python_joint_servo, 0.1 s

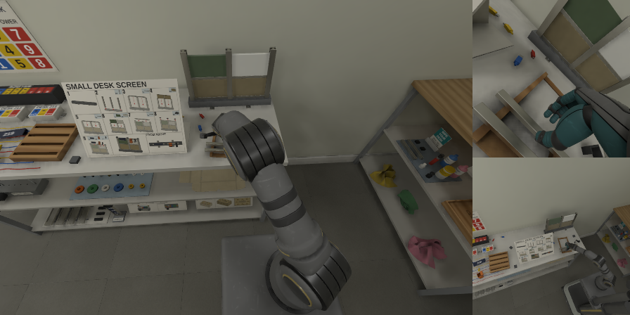R joints -37 42 -20 93 -21 16 51, 579 164 53, 0 0 -100, 99 -13 0, 24, tips 13 21 105, 18 57 106, 4 58 105. Torso joints 581. Base. Camera 13 155 694, 59 -4 -81, -6 -100 0
arm.servo_j([-0.653, 0.735, -0.355, 1.624, -0.359, 0.278, 0.897])
arm.gripper.move(0.024)
arm.move_thumb(0.013, 0.021, 0.105)
arm.move_index(0.018, 0.057, 0.106)
arm.move_middle(0.004, 0.058, 0.105)
torso.move(0.581)
base.move(0.000, 0.000, 0.000)

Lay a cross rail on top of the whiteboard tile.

arm.servo_j([-0.682, 0.797, -0.391, 1.626, -0.359, 0.218, 0.937])
